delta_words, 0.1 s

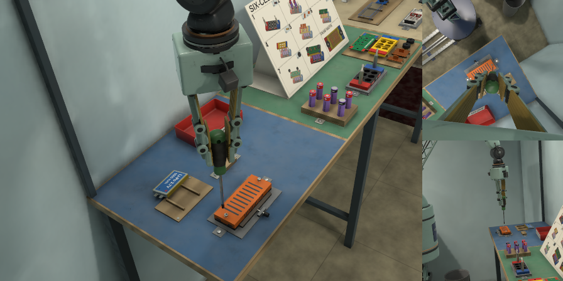R -32 560 654, -2 100 2, -98 -2 -20, 30. Base. Camera 771, -5 63 77, 100 8 0

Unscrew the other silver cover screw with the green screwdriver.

R left 9 up 13 away 19 tipaway 4 cw 2 tipleft 6 close 30 B500500500
